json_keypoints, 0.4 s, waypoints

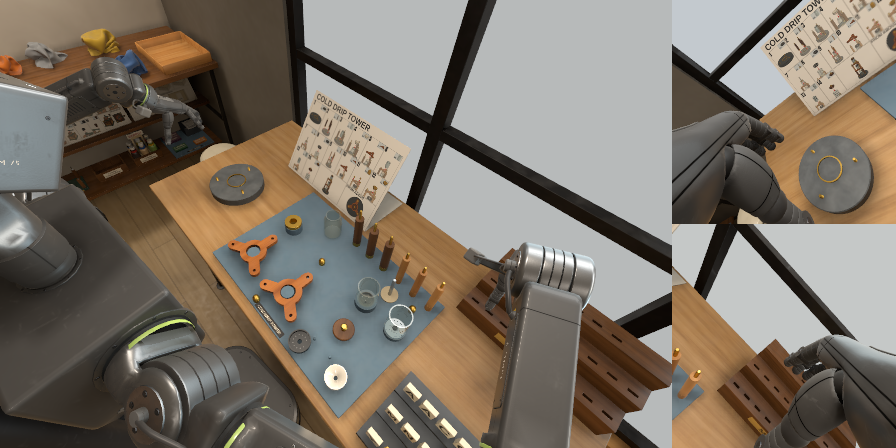R 519 -442 335, 0 0 -100, 100 0 0, 81, tips 13 -10 103, 18 89 104, 3 90 105, -11 90 102, -24 88 86. L 410 394 297, 0 -2 -100, -100 -1 0, 81, tips 13 10 103, 18 -89 104, 3 -90 105, -11 -90 102, -24 -88 86. Base. Camera 126 -377 820, 48 39 -78, 65 -76 3
{"right": {"points": [519.7, -442.0, 454.8, 469.1, -442.0, 334.9, 569.7, -442.1, 334.6], "thumb": [12.6, -10.4, 103.3], "index": [17.7, 89.0, 104.3], "middle": [3.3, 89.6, 105.3], "ring": [-10.5, 89.9, 102.2], "little": [-23.7, 87.8, 85.8]}, "left": {"points": [410.5, 396.2, 417.2, 359.8, 394.0, 297.4, 460.4, 394.9, 297.0], "thumb": [12.6, 10.4, 103.3], "index": [17.7, -89.1, 104.2], "middle": [3.4, -89.6, 105.2], "ring": [-10.6, -90.1, 102.1], "little": [-23.6, -87.9, 85.7]}, "base": [0.0, 0.0, 0.000]}

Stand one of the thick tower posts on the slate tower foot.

{"right": {"points": [519.9, -441.5, 454.6, 469.3, -441.7, 334.7, 569.9, -441.8, 334.4]}, "left": {"points": [414.9, 419.2, 390.7, 364.7, 399.8, 272.3, 464.9, 408.9, 271.0]}, "base": [0.1, 0.1, 0.000]}
